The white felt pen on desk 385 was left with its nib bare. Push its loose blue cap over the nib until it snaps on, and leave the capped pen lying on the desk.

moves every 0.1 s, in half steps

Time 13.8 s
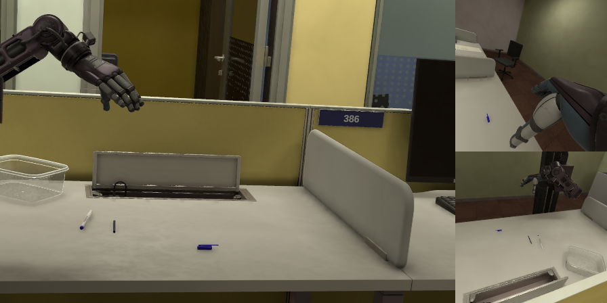C511 R451556626542589517573478436081t513490603i518589604m503590605r489590602l476588586e362562615

R498498498
Rm500499500
Ri498500500m500484499r500491501l500498501
Ri496500500m500463488r500464495l502480506
Ri496500500m501453468r502447473l505455497
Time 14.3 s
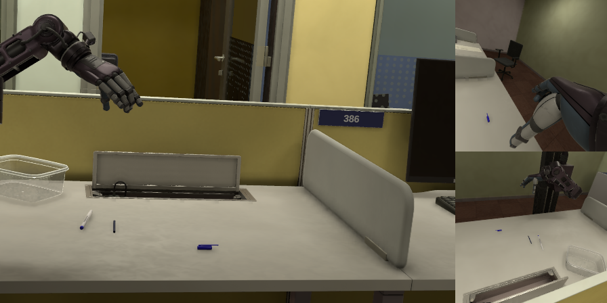C511 R451556626542589517573478436073t513490603i515589604m503561599r489564601l478575591e362562615

Ri497500500m502465463r502458456l506449473
Rm501485474r502481463l503469461
Rl501490471
Rm500499495l501500489
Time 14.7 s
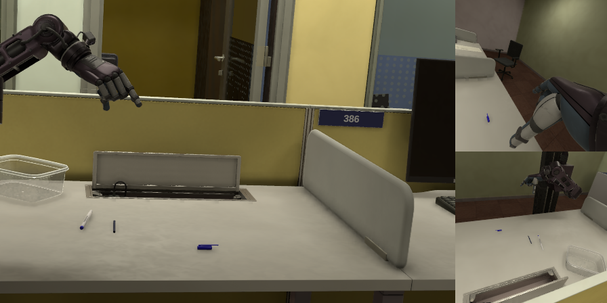C511 R451556626542589517573478436061t513489603i513589604m505537566r491533559l482532554e362562615

Rt500501500i500499500m500500496r500500496l501500495
R516504497491492506500t500508501i500491500e522502512
R540510497475480517500t500512496i500486493e558510528
R558514496464470525500t500514490i500485487e584512538
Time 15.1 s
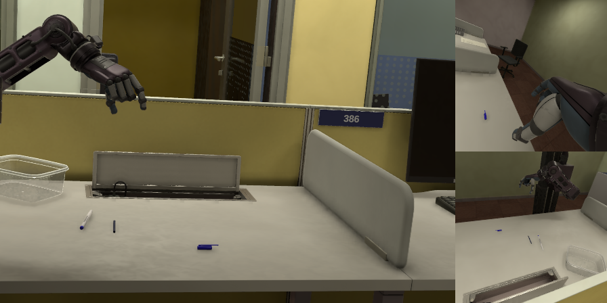C511 R456557626534593510580477445044t513500603i513575601m505537563r491533556l482533550e367562618

R562516493462466529500t500512487i500489488e581500534
R559520490463462531500t500511490i500490494e570486528
R555522488467462530500t501511495i501490498e563472523
R554526486471460530500t501510498i501490500e548452520
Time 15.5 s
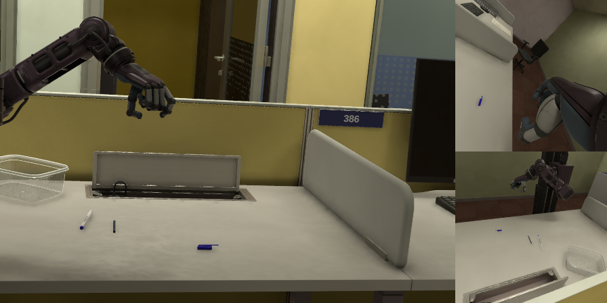C511 R468562624512599491595486474022t514514591i514562592m505537563r491533556l482533550e383560624

R552528485475458529500t501505500i501495500e535426516
R550532485477454530500i501497500
R546534486479452528500i500498500e540416507
R545538488483450527500t500501500e545428504
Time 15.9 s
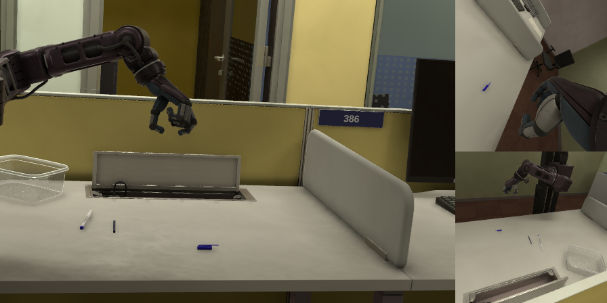C511 R478569621496597476600506507016t514518591i514557592m505537563r491533556l482533550e392545627

R537540489488450526500t500504499e551450501
R537546491490448524500t500503499i501497499m500500499
R535546494494446521500t500507498i501493497m501500498r500500498l500500498
R530548497497446519500t500502499i500498499m501500500r500501500l500500499
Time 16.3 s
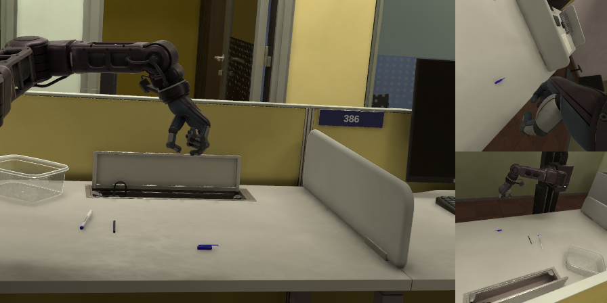C511 R486579619490594467587524542009t514523590i515553590m505537561r492533555l482533549e403537627

R526550499501444518500t500500501i499503501m500500501
R523552502505444515500t500498501r500500501l500500501
R521552506508442513500e561476487
R518552511512442508500e558468484
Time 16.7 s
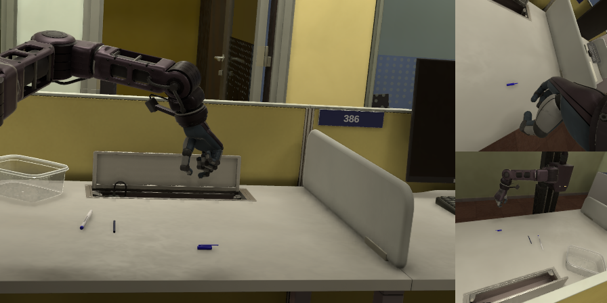C511 R491591621494594467560530574012t514522590i514557592m505536562r492534556l482533550e416534625

R515550518515444503500e554482484
R510550523518444499500e549504487
R507550529522446496500e548506485
R506546533525448493500e548502483
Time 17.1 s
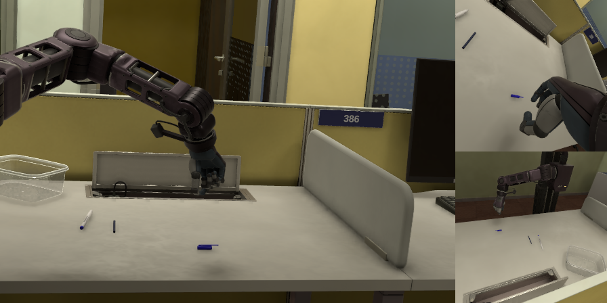C511 R494602627505598480526518595012t514522590i514557592m505536562r492534556l482533550e426532622

R505544540528448489500e553496478
R502538544530452485500e547496479
R499534549531454482500e542508482
R500528555535456478500e531528490
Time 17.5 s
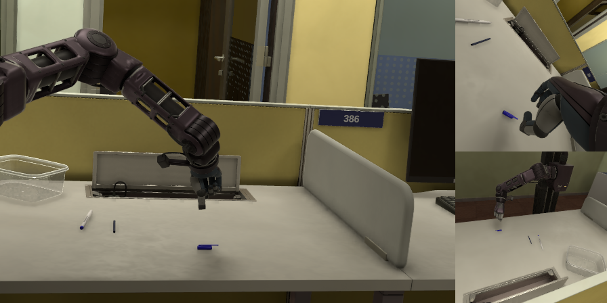C511 R495610637519598506492496600012t514522590i514557592m505536562r492534556l482533550e435532618

R498524557536462473500e525534493
R497514543529474479500
R500504520514488489500
hold
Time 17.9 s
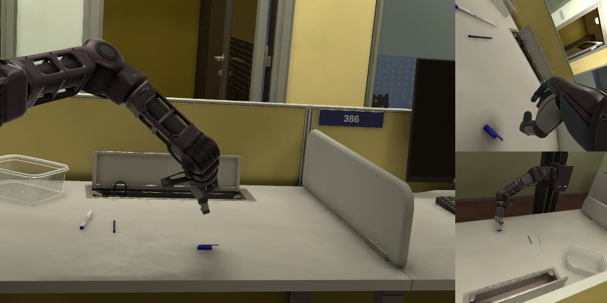C511 R496612646528593525476482595012t514522590i514557592m505536562r492534556l482533550e438537617

R498498498
Rt500501500i500499500
R502512487495500505500t500502499i500497499
R509530472486500515500t500507498i501493497m500500498r500500498l500500498e537508479
R512544467480500522500t500503499i500497499m500500499r500500499l501500500e550514471
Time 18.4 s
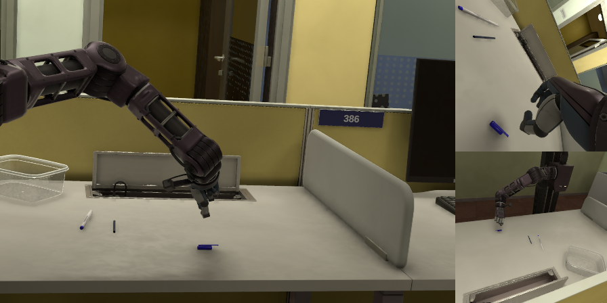C511 R496616643523595520477485596008t514525590i515554591m505536562r492534555l482533550e441538616

R512544474478500524500t501507498i501494498m500500498r500500498l500501498
R509542480478500524500t500497502i499502502m500500501r500500501l500500501
R504540487480500524500l500500501
R503538491483500519500
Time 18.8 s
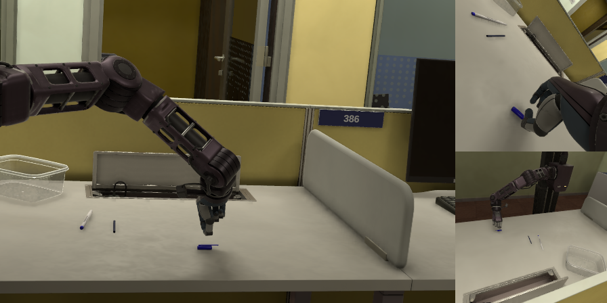C511 R498625638506600505478496597006t514526590i515553591m505536561r492534555l482533550e449545611

R501532496490500512500t500498500i500502500
R500526498495500505500i500501500
R498520498
R498512500500500500500
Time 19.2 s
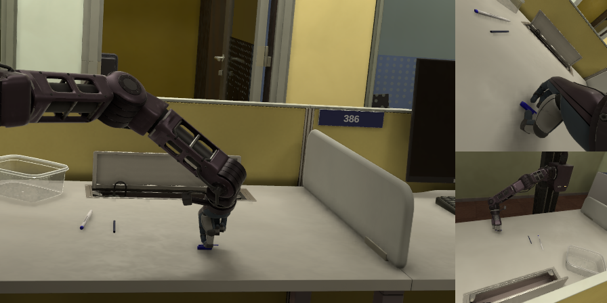C511 R498631638500600500478500598009t514524590i515555592m505536562r492534555l482533550e451551610

hold
hold
R498498498
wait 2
R496498499
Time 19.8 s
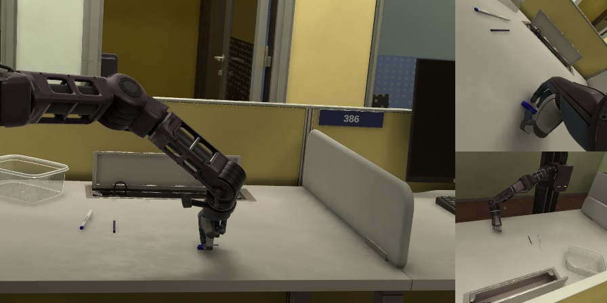C511 R498632638500600500478500598009t514524590i515555592m505536562r492534555l482533550e451552609

hold
hold
R498498498
R498500498
R498504498
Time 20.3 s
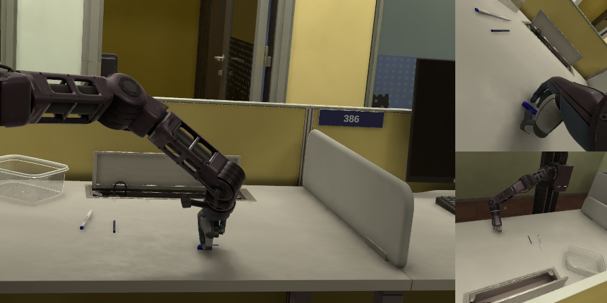C511 R498632638500600500478500598009t514524590i515555592m505536562r492534555l482533550e451552609

R498508498
R498508498
hold
R498502498t500501500i500499500
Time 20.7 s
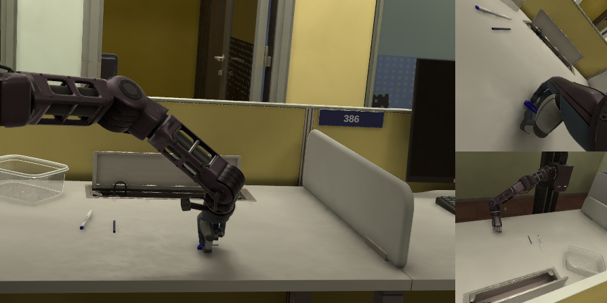C511 R498634638500600500478500598009t514524590i515555592m505536562r492534555l482533550e451553609

Rt500505500i500495500
R500500498
Ri500495500
Ri500495500
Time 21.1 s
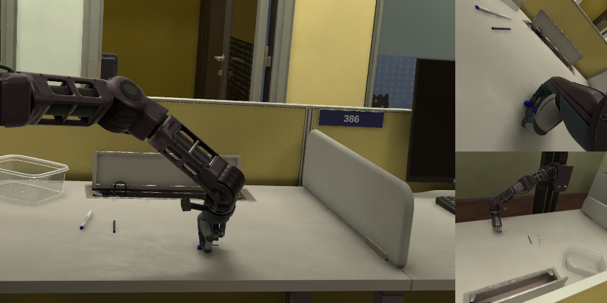C511 R498634638500600500478500598002t514529590i515550591m505536562r492534555l482533550e451553609

hold
Rt500497500i500500501
Rt500500499i500499499r500500499l500500499
Rt501503498i501497498m500500497r500500497l501500498
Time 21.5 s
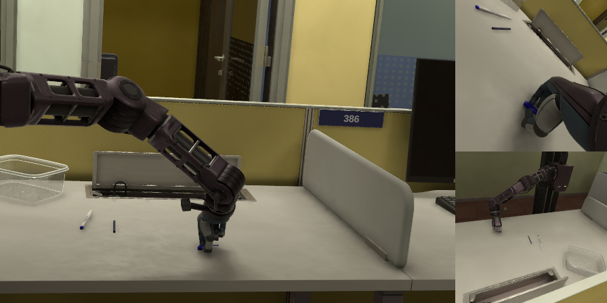C511 R498634638500600500478500598002t514527590i515548591m505536562r492534555l482533549e451553609

Ri501496498
Rl501500498
Rt500503499m500500497r500500498l500500498
Rr500500498l500500498
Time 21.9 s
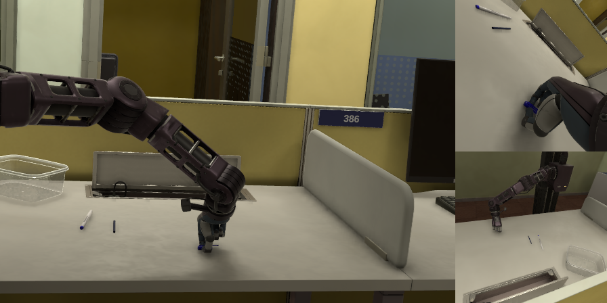C511 R498634638500600500478500598000t515528589i516547590m505536558r492533552l482533547e451553609

Ri500497499m500500497r500500498l500500498
R496490501500504498500m500500498r500500498l500501498
R492478501502508498500
R481470507507522495500t501504499m500501498r500501499
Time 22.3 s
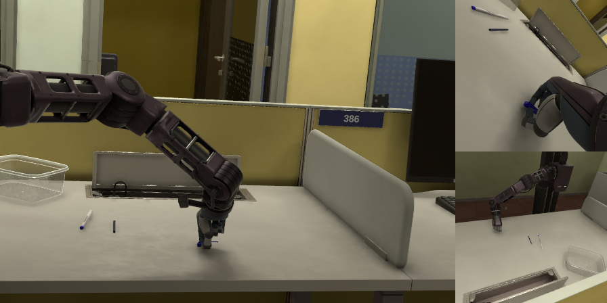C511 R497631638501600501483499598000t515529590i516546591m505537555r492533550l482534545e450551610

R468466514514540489500t500503499m500501499r500501499l500501499
R451472523515552491500i500497499r500501500l500501500
R440482527509556496500m500500501r500501500
R438496527505554503500t501503499i501496499e438462529
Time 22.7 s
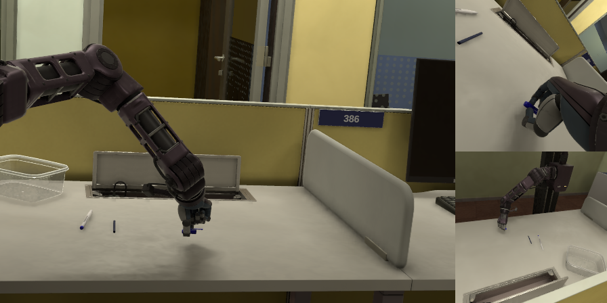C511 R487627643508599508519491598001t514529590i516547591m505537555r492535549l482535545e438539618

R443508524497550509500t501504499r500501499e449474521
R455518520494548511500m500500499l500500499e460484515
R466524516490542512500i500496498e464502514
R477524510492530510500e470516513
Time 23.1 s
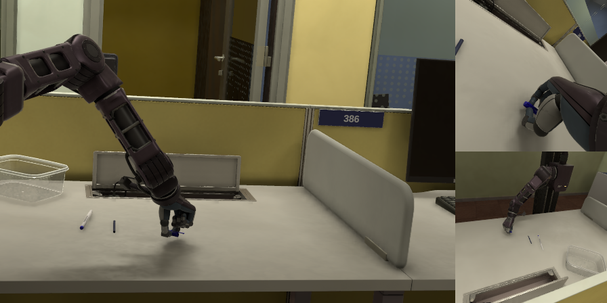C511 R479631647501600501549498587000t515529590i516546592m505537554r492535548l482535544e428536622

R489522504495516505500t500503499i500497498e481522509
R496514501498506502500t500502499m500500502r500500501l501499501e489520506
R498506498l501499502e496512503
Rm500500502r500499502
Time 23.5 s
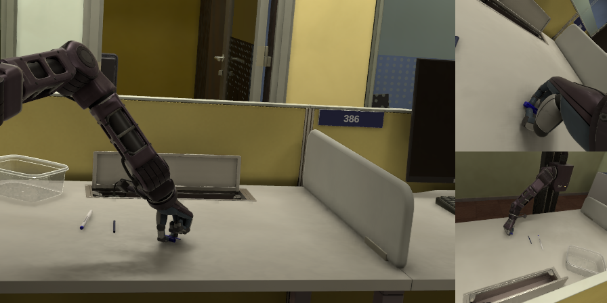C511 R478633647500600500554500584001t514528590i516546591m505537556r492535549l482534545e425539624

hold
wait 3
R502498498
hold
hold
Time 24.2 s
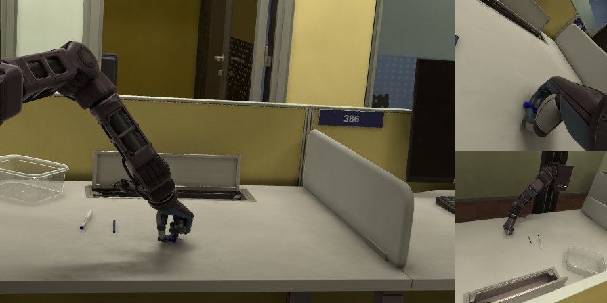C511 R478633647500600500553500585001t514528590i516546591m505537556r492534550l482534546e425539624

hold
Ri500498499m500500501
Rt500501500i500499500m500500501
Rt500499500i500501500m500500499
Rt500496500i500503500m500500499
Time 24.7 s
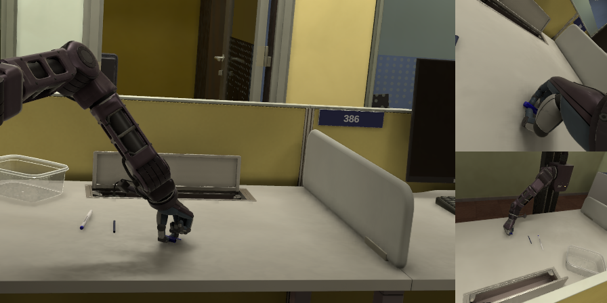C511 R478633647500600500553500585002t514527590i515547592m505537556r492534550l482534546e425539624

Rt500494500i499507499m500500499
Rt500492500i499510499m500500502r500500502l500500501
Rt500497500i499507500m500500505r500499503l500500502
Rl500500503
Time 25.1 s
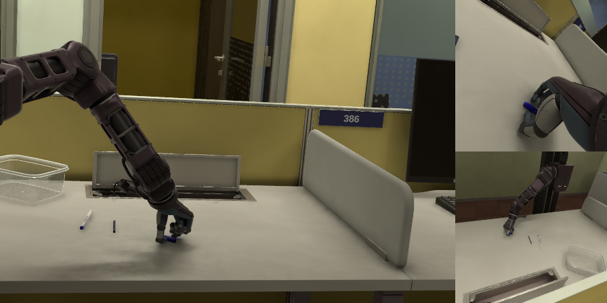C511 R478633647500600500553500585013t514521590i514557591m505537559r492534553l482534547e425539624

R498494500m500500504r500499502
R496482501500502498500r500500502e485496505
R490466502502506498500l500500501e469488508
R476452504508520499500
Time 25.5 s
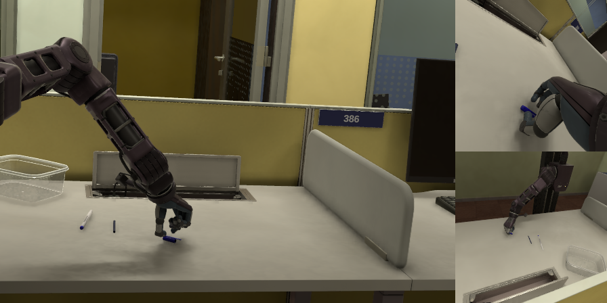C511 R477629648501600501556499583012t514522590i514557591m505537562r492534555l482534549e422538624

R461446511514536498500l500499501
R440450517518548499500
R421460524520554500500
R410472528521556502500
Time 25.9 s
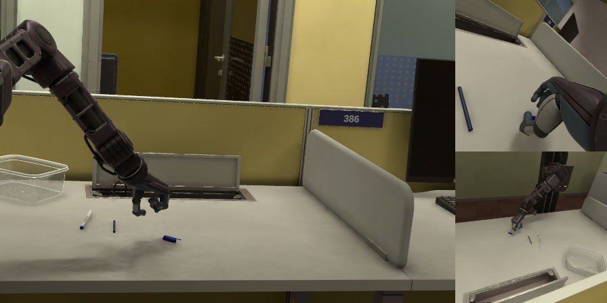C511 R464619653503599514581489558012t514522590i514557591m505537562r492534555l482533550e403531626

R406482531521556504500
R406490529521556506500e396500484
R410496528524554508500e409502480
R413498526524554512500
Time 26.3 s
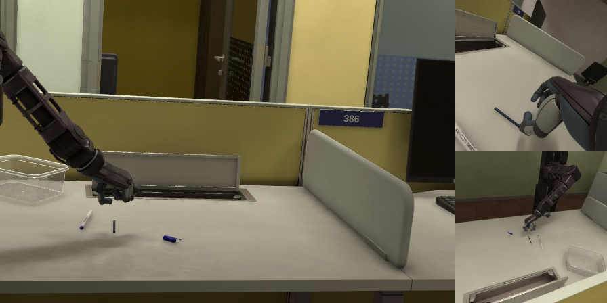C511 R445618659507596528597487520012t514522590i514557591m505537562r492534555l482533550e380531623

R425502521522548512500
R452500515514530508500
hold
hold
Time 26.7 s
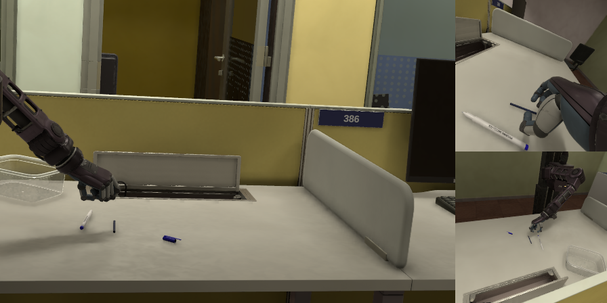C511 R437618662508594534600491501012t514522590i514557591m505537562r492534555l482533550e368535619

R502498498500500500500
hold
hold
R478514512488500502500i500499500
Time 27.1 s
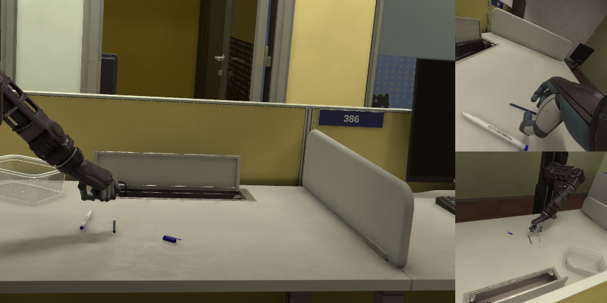C511 R437618663508594533600491500012t514522590i514557591m505537562r492534555l482533550e368535619

R458532528475500507500t500505499i500495499l500500499e498522502
R457542530467498508500t500502500i500499500l501500500e516526511
R470540524465498506500t501506498i501495498m500500499r500500499l500500499e533518516
R480538516467500508500t500499500i500500501m500500501r500500501l500500501e544520521
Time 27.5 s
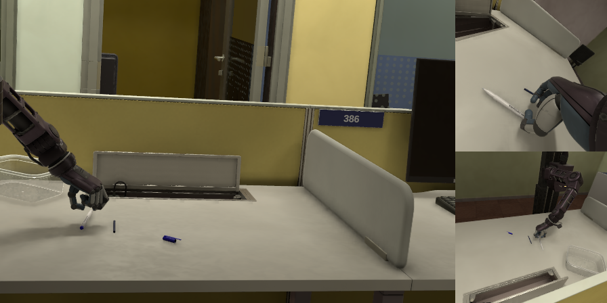C511 R429627668503599510600497503006t515526589i515553590m505537561r492534555l482533549e371540621

R490534510473500507500t500502499i501496499m500500499r499500500l500500499e546522520
R496528503484500503500t500498501i500502501m500500501r500500501l500500501e535518514
R498520498
R497512496t500498501i499503501
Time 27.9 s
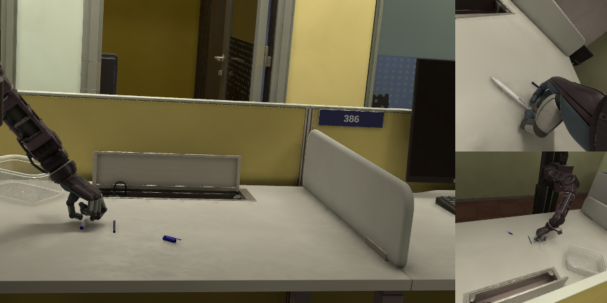C511 R428632668501600500600499502008t515525590i515554591m505537562r492534556l482533550e378543624

hold
hold
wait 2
R500500500
R500504500
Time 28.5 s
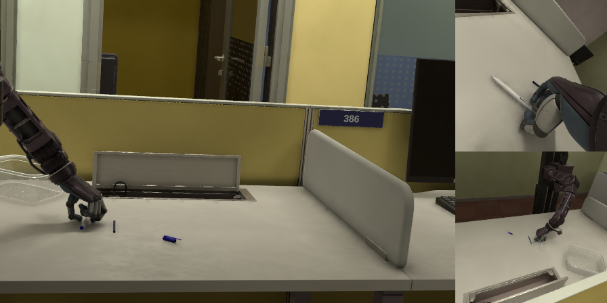C511 R428633669501600500600499502009t515524590i514555592m505537562r492534556l482533550e378544624

R500506498
R500504498
hold
Rt500505500i501496500
hold
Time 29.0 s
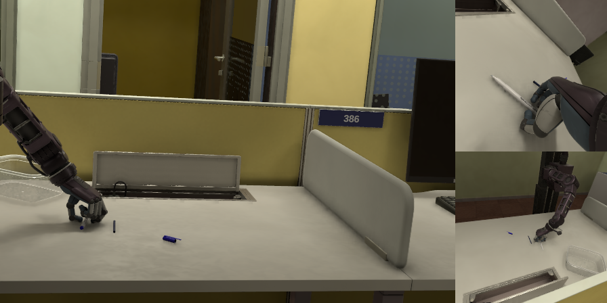C511 R428634669501600500600499502008t515525590i515554591m505537562r492534556l482533550e378545624

R498500498i500496500
Ri500496501
Ri500496501
Rt500496501i500496501
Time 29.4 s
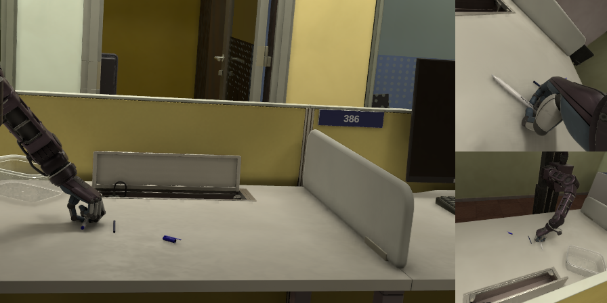C511 R428634669501600500600499502001t515529590i515549591m505537562r492534556l482533550e378545624

Rt500498500i500500501
Rt500503498i500499499m500500499r500500499l500500499
Rt501507498i501496498m500500497r500500497l501500498
hold
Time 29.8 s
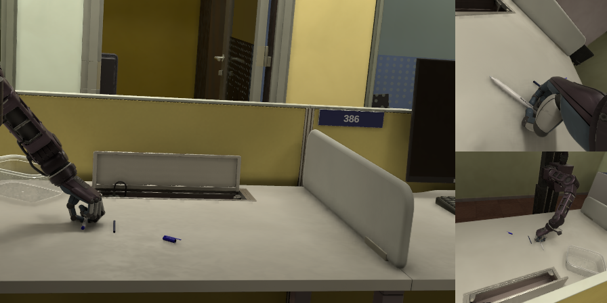C511 R428634669501600500600499502000t515529590i516547591m505537561r492534554l482533549e378545624

Rm500500497l501500498
Ri500496498m500500497r500500498l501500498
Rr500500498
Rt500504498i501495498m500500497r500500498l500500498
hold
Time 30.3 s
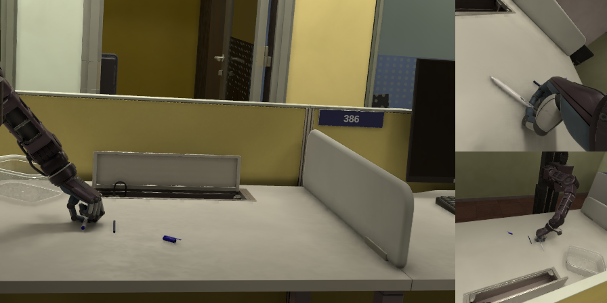C511 R428634669501600500600499502000t515530590i516547591m506537557r492533551l483533546e378545624

R501492496i501496499m500500498r499500498l500500498
R503478495m500500498r499500498e506476501
R511462494512492498500t500503499m500501498r500501498l500501499e500458498
R524452486527484493500r500501499e478452488
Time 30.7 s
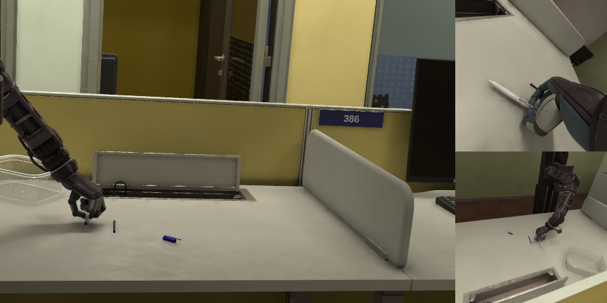C511 R430630668501600503600499504000t514530590i516547592m506537554r492533549l482533545e378540624

R542448474538476485500t501503499
R561450465543470478500i500497498m500500501r499501500l500501500
R576460458538468473500e455552486
R587468454531470468500e490564500
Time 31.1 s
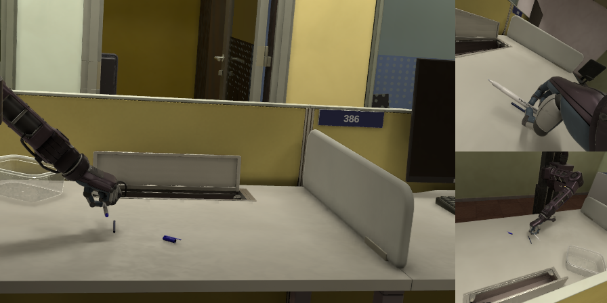C511 R442620662511594531596482521000t515529590i516547591m506538554r491535549l482534544e369542620

R594474455522472466500e529560513
R599480452512474465500e557546522
R597488452503478469500e586530527
R597494452493480473500e598522525
